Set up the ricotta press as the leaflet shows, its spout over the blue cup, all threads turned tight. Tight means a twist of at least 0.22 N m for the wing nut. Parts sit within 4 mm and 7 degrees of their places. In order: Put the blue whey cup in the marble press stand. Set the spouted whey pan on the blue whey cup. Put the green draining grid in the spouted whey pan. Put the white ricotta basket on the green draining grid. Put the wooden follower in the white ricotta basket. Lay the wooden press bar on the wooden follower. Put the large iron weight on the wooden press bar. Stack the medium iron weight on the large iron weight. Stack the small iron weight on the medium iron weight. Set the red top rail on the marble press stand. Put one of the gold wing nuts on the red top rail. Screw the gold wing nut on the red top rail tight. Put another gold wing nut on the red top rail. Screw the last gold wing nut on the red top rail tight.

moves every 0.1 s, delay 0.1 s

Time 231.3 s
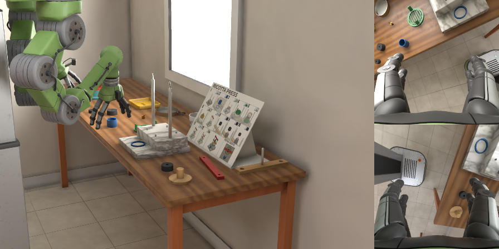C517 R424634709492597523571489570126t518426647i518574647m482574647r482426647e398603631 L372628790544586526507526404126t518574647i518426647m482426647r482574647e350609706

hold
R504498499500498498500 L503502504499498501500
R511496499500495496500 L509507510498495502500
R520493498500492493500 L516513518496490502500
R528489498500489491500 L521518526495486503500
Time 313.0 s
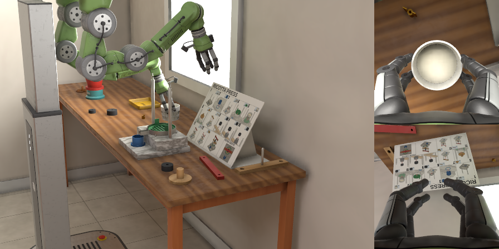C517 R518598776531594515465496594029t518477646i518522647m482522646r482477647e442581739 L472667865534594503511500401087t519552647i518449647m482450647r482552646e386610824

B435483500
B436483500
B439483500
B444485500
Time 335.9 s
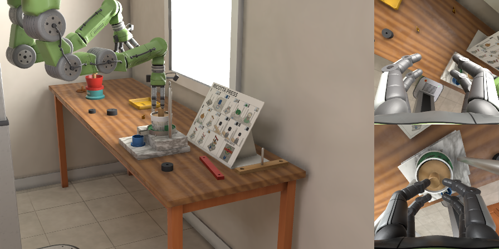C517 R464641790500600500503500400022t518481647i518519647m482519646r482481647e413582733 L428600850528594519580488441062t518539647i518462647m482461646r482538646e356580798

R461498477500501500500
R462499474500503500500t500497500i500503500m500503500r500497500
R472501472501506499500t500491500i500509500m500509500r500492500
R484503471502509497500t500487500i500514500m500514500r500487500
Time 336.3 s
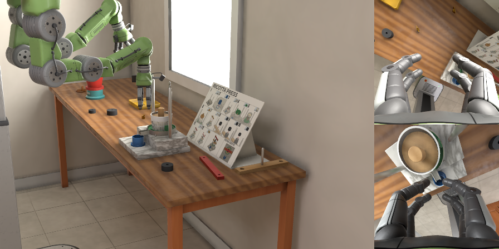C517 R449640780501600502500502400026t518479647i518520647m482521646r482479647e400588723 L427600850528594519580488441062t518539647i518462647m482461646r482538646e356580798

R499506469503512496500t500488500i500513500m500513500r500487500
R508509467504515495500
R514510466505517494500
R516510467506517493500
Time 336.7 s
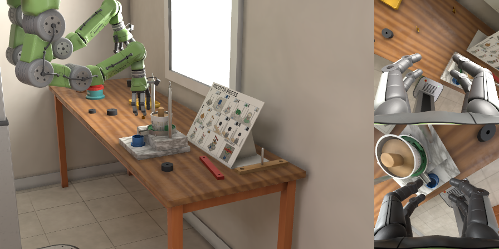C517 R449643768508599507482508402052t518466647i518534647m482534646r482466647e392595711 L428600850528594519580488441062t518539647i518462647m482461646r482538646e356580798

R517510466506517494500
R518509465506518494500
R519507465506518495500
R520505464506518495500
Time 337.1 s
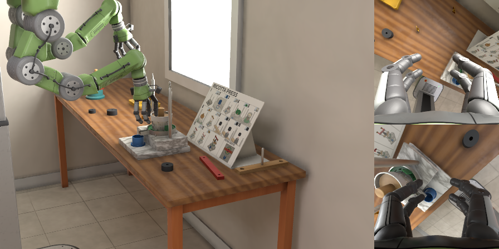C517 R457647754519597512459519411054t518465647i518535647m482535646r482465647e386601701 L428600850528594519580488441062t518539647i518462647m482461646r482538646e356580798

R522502462506518496500
R524499461505519497500
R526495460503520499500
R528493458502520500500
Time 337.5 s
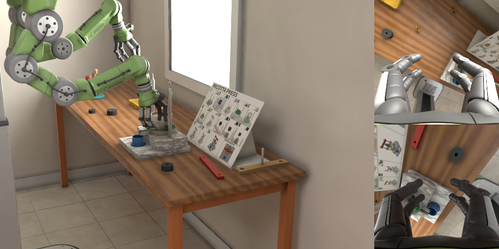C517 R467647739527595514438529427054t518465647i518535647m482535646r482465647e383605696 L428600850528594519580488441062t518539647i518462647m482461646r482538646e356580798

R528492457502519499500e511495498
R527493457502519499500 Le502502501
R526493456502520499500
R525493456501520499500
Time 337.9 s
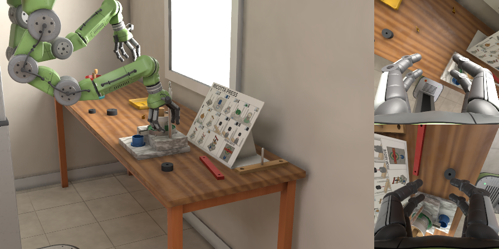C517 R479645721531595510420531448054t518465647i518535647m482535646r482465647e387604694 L428600850528594519580488441062t518539647i518462647m482461646r482538646e356580798

R525493458501519499500
R522495461502517499500
R517496469502513499500
R511497479501509499500
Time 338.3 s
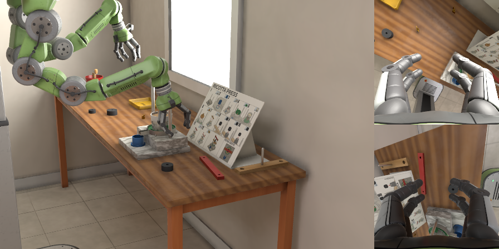C517 R490642704533594505410533471054t518465647i518535647m482535646r482465647e394603693 L428600850528594519580488441062t518539647i518462647m482461646r482538646e356580798

R505498489500505499500
hold
hold
hold
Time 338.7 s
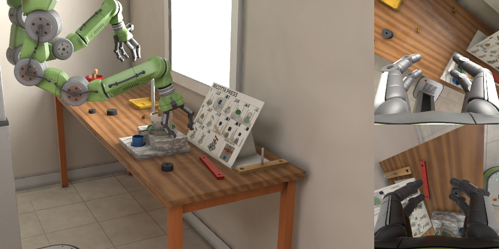C517 R492642700534594503409534477054t518465647i518535647m482535646r482465647e396603692 L428600850528594520580488441062t518539647i518462647m482461646r482538646e356580798

hold
hold
R499500501
Re501497501
R499499500
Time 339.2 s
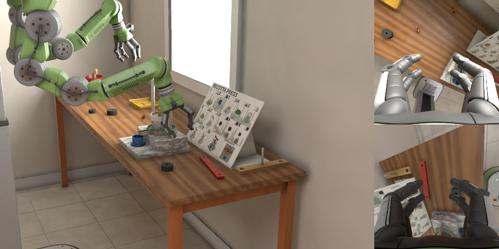C517 R492642700534594503409534477054t518465647i518535647m482535646r482465647e396603692 L428600850528594519580488441062t518539647i518462647m482461646r482538646e356580798

hold
hold
hold
B504498500
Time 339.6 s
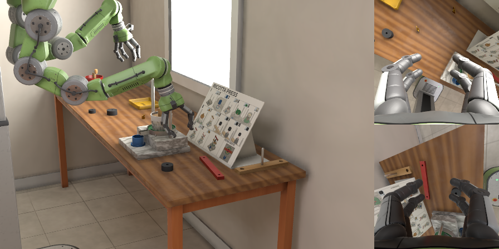C517 R492642700534594503409534477054t518465647i518535647m482535646r482465647e396602692 L428600850528594520580488441062t518539647i518462647m482461646r482538646e356580798

B511496500
B520493500
B527490500
B535487500
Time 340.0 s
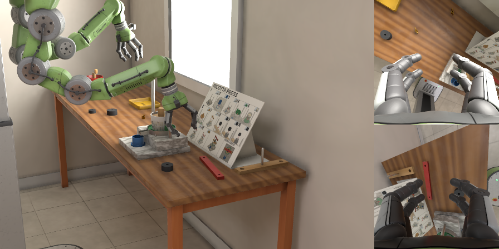C517 R497641701535594503409534477054t518465647i518535647m482535646r482465647e401602692 L432599850529594520580488441062t518539647i518462647m482461646r482538646e361580799

B542485500
B547483500
B551481500
B555480501
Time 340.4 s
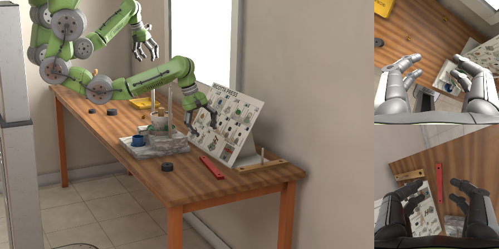C517 R516642703534594503409534477054t518465647i518535647m482535646r482465647e418602694 L452600852528594519580488441062t518539647i518462647m482461646r482538646e378580801

B558479501
B559478500
B558478500
B557479500
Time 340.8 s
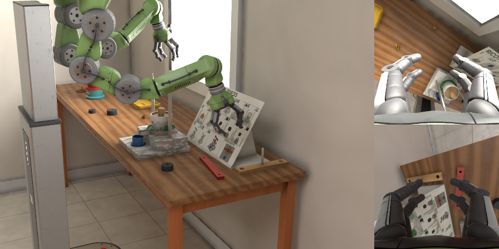C517 R542642706534594503409534477054t518465647i518535647m482535646r482465647e443602697 L478600855528594519580488441062t518539647i518462647m482461646r482538646e403580804

B555480500
B552481500
B547483501
B540485500
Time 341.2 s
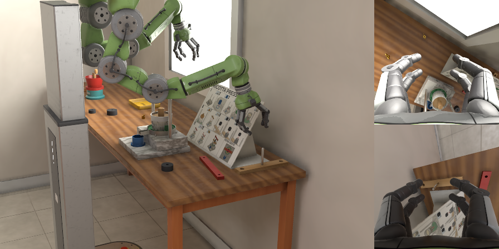C517 R566642708534594503409534477054t518465647i518535647m482535646r482465647e467602700 L501600858528594520580488442062t518539647i518462647m482461646r482538646e427580806

B534487500
B527490500
B519493500
B510496500
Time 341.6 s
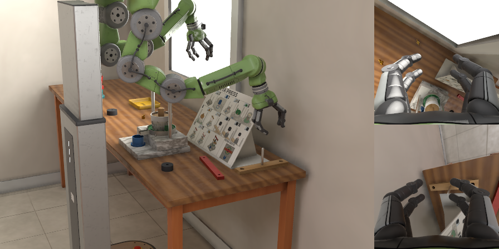C517 R580642710534594503409534476054t518465647i518535647m482535646r482465647e483602701 L516600859528594520580488442062t518539647i518462647m482461646r482538646e443580808

hold
hold
hold
hold
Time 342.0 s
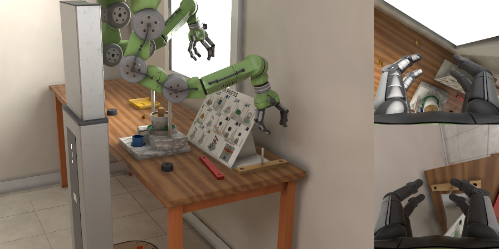C517 R581642710534594503409534476054t518465647i518535647m482535646r482465647e485602702 L516599859528594520580488442062t518539647i518462647m482461646r482538646e445580808

hold
hold
hold
hold
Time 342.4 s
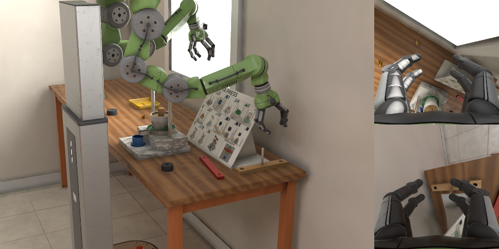C517 R582642710534594503409534476054t518465647i518535647m482535646r482465647e486602702 L517600860528594519580488442062t518539647i518462647m482461646r482538646e446580808

hold
hold
R499500501501503501500
R500501501503507502500
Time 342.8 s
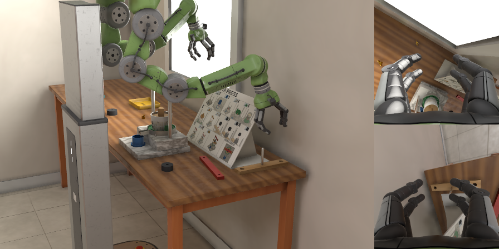C517 R581642710534594503409534477054t518465647i518535647m482535646r482465647e486602702 L517600860528594520580488442062t518539647i518462647m482461646r482538646e445580808

R500502502504511504500
R499503502505514505500
R499502503505516505500
R499502503505516505500
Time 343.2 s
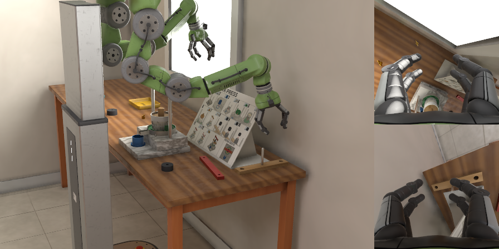C517 R581643711529596503405529495054t518465647i518535647m482535646r482465647e488602702 L517600860528594520580488442062t518539647i518462647m482461646r482538646e446580808

R499502503505517505500
R499502503505517506500
R499503503505517506500
R499502503504517505500
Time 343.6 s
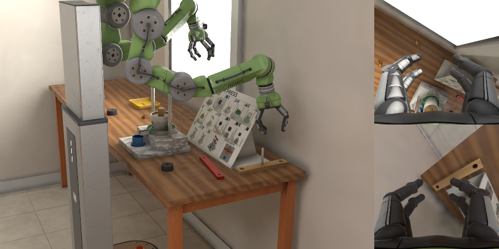C517 R581644713522597504404521520054t518465647i518535647m482535646r482465647e492601703 L517600860528594520580488442062t518539647i518462647m482461646r482538646e445580808

R499503503504517506500
R499502503504517506500
R499502503503517506500
R499502503503517506500
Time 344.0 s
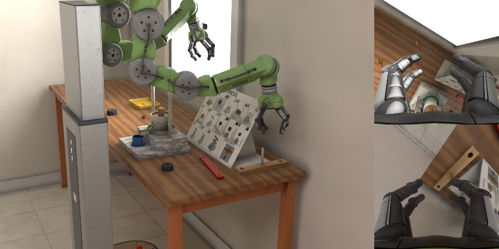C517 R581646714515599505411511544054t518465647i518535647m482535646r482465647e496600703 L517600860528594520580488442062t518539647i518462647m482461646r482538646e445580808

R499503503503517506500
R500502503502518505500
R499502503502518506500
R499502503502517506500
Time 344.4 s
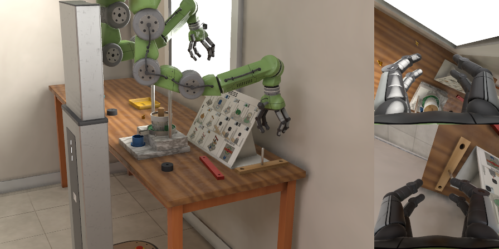C517 R581647716508600505425503566054t518465647i518535647m482535646r482465647e500599704 L517600860528594520580488442062t518539647i518462647m482461646r482538646e445580808

R499503503501517506500
R499503503501517506500
R499502503501516505500
R499502503501514505500
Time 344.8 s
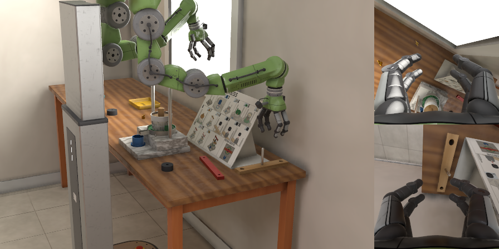C517 R581649717501600506443495582054t518465647i518535647m482535646r482465647e504598704 L517600860528594520580488442062t518539647i518462647m482461646r482538646e445580808

R499501502500510503500
R499500501500507502500
R499499501500504501500
hold
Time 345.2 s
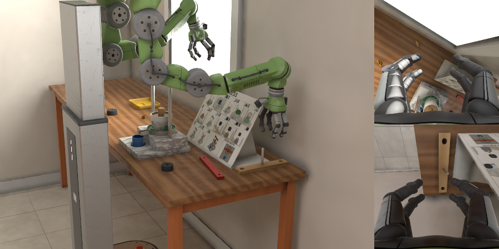C517 R581649718497600507456493589054t518465647i518535647m482535646r482465647e506598705 L517600860528594520580488442062t518539647i518462647m482461646r482538646e445580808

hold
hold
R497510503
R496520507
R494529510
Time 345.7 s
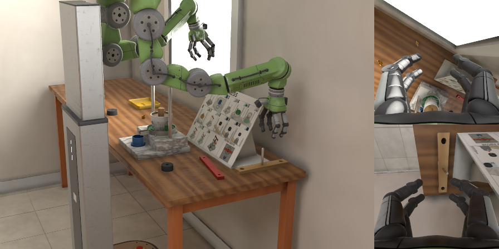C517 R581651718497600507456493589054t518465647i518535647m482535646r482465647e506598705 L517600860528594520580488442062t518539647i518462647m482461646r482538646e445580808

R494532511
R494534511
R495532510
R495531508
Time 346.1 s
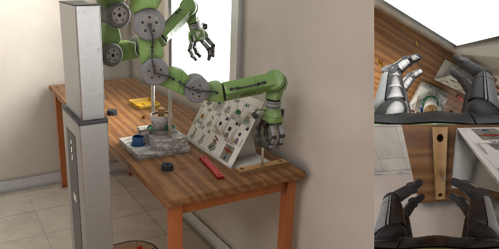C517 R579664723496600506456493589054t518465647i518535647m482535646r482465647e505604706 L517600860528594520580488442062t518539647i518462647m482461646r482538646e445580808

R495531507
R496530506
R496529505
R497525503
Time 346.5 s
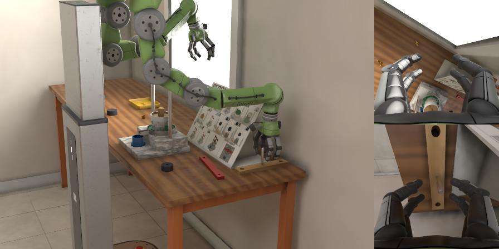C517 R577677726496600506456492589054t518465647i518535647m482535646r482465647e504608707 L517600860528594520580488442062t518539647i518462647m482461646r482538646e445580808

R498521501
R499514500
R499511500
hold
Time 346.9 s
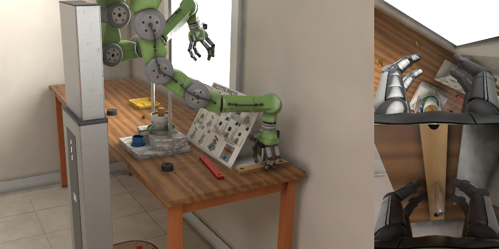C517 R577687727496600507456492589054t518465647i518535647m482535646r482465647e504610708 L517600860528594520580488442062t518539647i518462647m482461646r482538646e445580808

R499501500
hold
Rt500503500i500497500m500498500r500502500
Rt500505500i500495500m500495500r500505500
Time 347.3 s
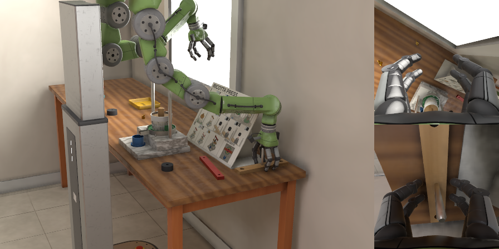C517 R577688727497600506456493589054t518465647i518535647m482535646r482465646e504610708 L517600860528594520580488442062t518539647i518462647m482461646r482538646e445580808

R498501500501500501500i500495500
Rt500505500i500495500m500495500r500505500
Rt500505500i500495500m500495500r500505500
Rt500505500i500495500
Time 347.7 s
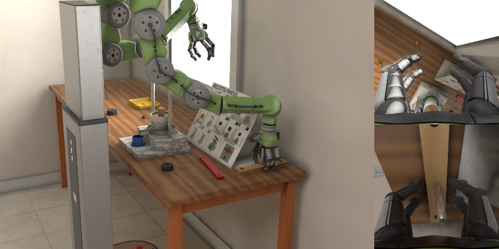C517 R577688727497600507456493589045t518469647i518530647m482530646r482469646e504610708 L517600860528594520580488442062t518539647i518462647m482461646r482538646e445580808

Rt500505500i500495500m500496500r500504500
Rt500505500i500499500m500495500r500504500
Rt500502500i500498500m500499500r500501500
Rt500512496i500483494m500484495r500516495
Rt500522492i500468487m500470488r500530488
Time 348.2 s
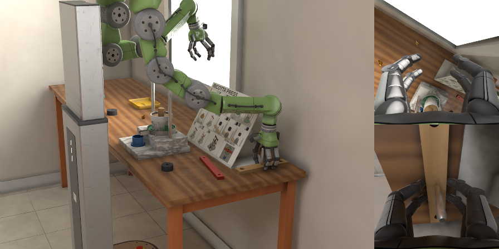C517 R577688727497600507456492589037t518473647i518526647m482527647r482473647e505610708 L517600860528594520580488442062t518539647i518462647m482461646r482538646e445580808

Rt500529487i500460480m500461481r500539481
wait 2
R500492497r500537482
R502483493
R507474487
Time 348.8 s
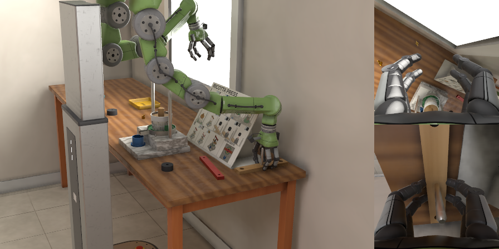C517 R576688727496600507456492589033t518475646i518525646m482525646r482475646e504610708 L517600860528594520580488442062t518539647i518462647m482461646r482538646e445580808

R507470482
R508466478500502499500
R507465476499504497500
R503465477498508495500
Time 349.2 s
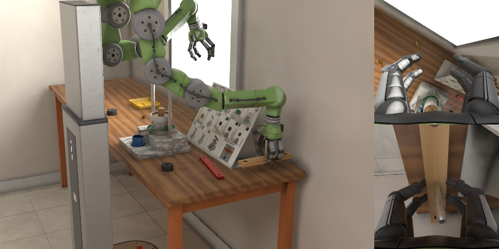C517 R580676720497600508457492590033t518475646i518525646m482525646r482475646e505608705 L517600860528594520580488442062t518539647i518462647m482461646r482538646e445580808

R500465478498511493500
R498463477499513491500
R497460476499515490500
R498459475499516490500
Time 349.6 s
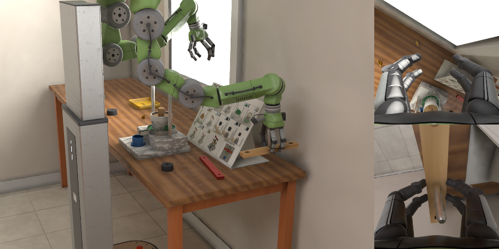C517 R581662710508600506469497595033t518475646i518525646m482525646r482475646e499608702 L517600860528594520580488442062t518539647i518462647m482461646r482538646e445580808

R499459477500517491500
R499459479501517493500
R500459481502518494500
R500460483502518495500
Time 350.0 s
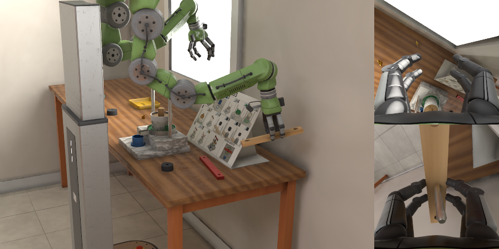C517 R581645701523597502492500600033t518475646i518525646m482525646r482475646e493607699 L517600860528594520580488442062t518539647i518462647m482461646r482538646e445580808

R501459484503518495500
R500461485503517495500
R499464486503516495500
R499472489502512496500
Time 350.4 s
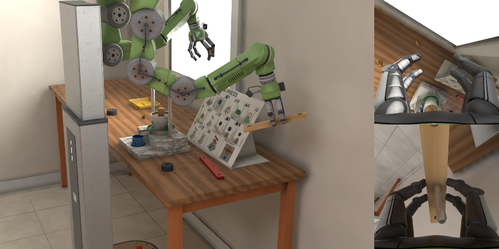C517 R582628694530595500518495598033t518475646i518525646m482525646r482475646e494604698 L517600860528594520580488442062t518539647i518462647m482461646r482538646e445580808

R499480493502508498500
R499489497501504499500
hold
hold
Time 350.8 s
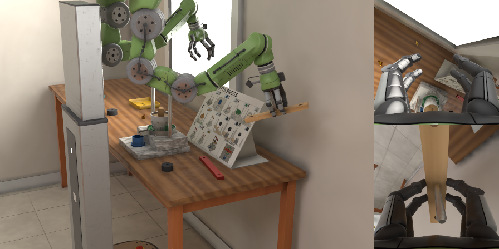C517 R582620691534594498530491595033t518475646i518525646m482525646r482475646e495601697 L517600860528594520580488442062t518539647i518462647m482461646r482538646e445580808

hold
B498501500
B493504500
B486509500
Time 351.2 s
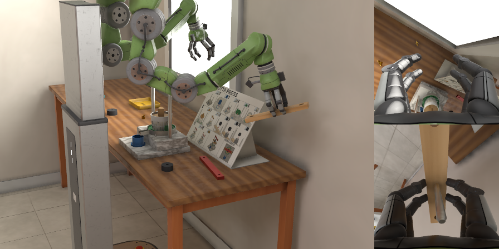C517 R581620691534594498530491595033t518475646i518525646m482525646r482475646e495601697 L517600860528594520580488442062t518539647i518462647m482461646r482538646e445580808

B477515500
B469520500
B462525501
B456528501
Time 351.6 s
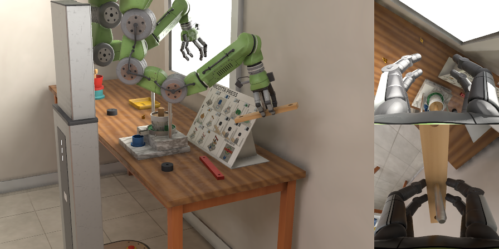C517 R569620692534594498530491595033t518475646i518525646m482525646r482475646e484601698 L505600861528594520580488442062t518539647i518462647m482461646r482538646e435580809

B451532501
B447534500
B443537501
B440538501
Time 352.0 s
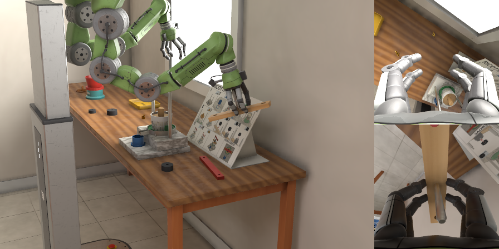C517 R545620695534594498530491595033t518475646i518525646m482525646r482475646e461601701 L480600864528594520580488442062t518539647i518462647m482461646r482538646e411580812

B439539501
B438539501
B439539501
B441538501
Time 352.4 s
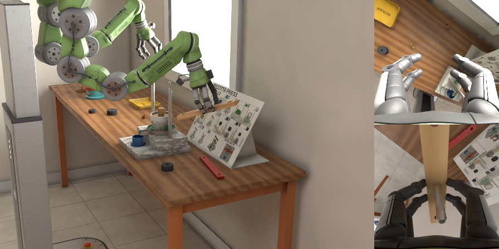C517 R514620698534594498530491595033t518475646i518525646m482525646r482475646e431601704 L449600867528594520581488442062t518539647i518462647m482461646r482538646e381580815

B445536500
B449533500
B454530500
B459526501
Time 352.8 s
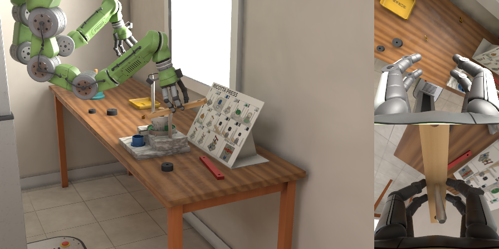C517 R487619702534594498530491595033t518475646i518525646m482525646r482475646e404601707 L422600870528594520581488442062t518539647i518462647m482461646r482538646e354580818

B466522501
B473517501
B481512500
R502501499 B489507500
